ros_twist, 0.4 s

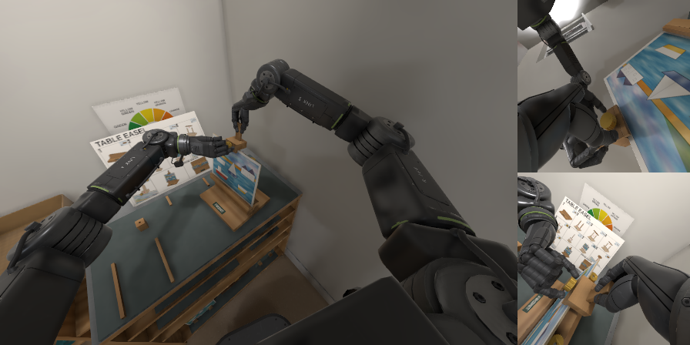R 630 -148 341, -9 18 -98, 91 42 -1, 4, tips 11 30 104, 18 44 105, 2 48 105, -11 41 103, -23 43 92. L 608 -94 301, 41 -88 -25, 89 44 -11, 22, tips 13 -15 104, 13 -63 105, 5 -37 62, -8 -34 55, -18 -33 49. Base. Head -20 45. Camera 130 -30 649, 66 -25 -71, -35 -94 0

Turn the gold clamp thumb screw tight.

right_twist: {linear: {x: 0.000, y: 0.000, z: 0.000}, angular: {x: 0.00, y: 0.00, z: 0.00}}
right_gripper: {position: 0.000}
right_thumb: {thumb_x: 0.000, thumb_y: 0.000, thumb_z: 0.000}
right_index: {index_x: 0.000, index_y: 0.000, index_z: 0.000}
right_middle: {middle_x: 0.000, middle_y: 0.000, middle_z: 0.000}
right_ring: {ring_x: 0.000, ring_y: 0.000, ring_z: 0.000}
right_little: {little_x: 0.000, little_y: 0.000, little_z: 0.000}
left_twist: {linear: {x: 0.001, y: 0.003, z: 0.000}, angular: {x: -0.62, y: 1.34, z: 0.39}}
left_gripper: {position: 0.015}
left_thumb: {thumb_x: 0.000, thumb_y: -0.012, thumb_z: 0.000}
left_index: {index_x: 0.000, index_y: 0.010, index_z: 0.000}
left_middle: {middle_x: 0.000, middle_y: 0.000, middle_z: 0.000}
left_ring: {ring_x: 0.000, ring_y: 0.000, ring_z: 0.000}
left_little: {little_x: 0.000, little_y: 0.000, little_z: 0.000}
cmd_vel: {linear: {x: 0.000, y: 0.000}, angular: {z: 0.000}}
head: {pan: 0.00, tilt: 0.00}
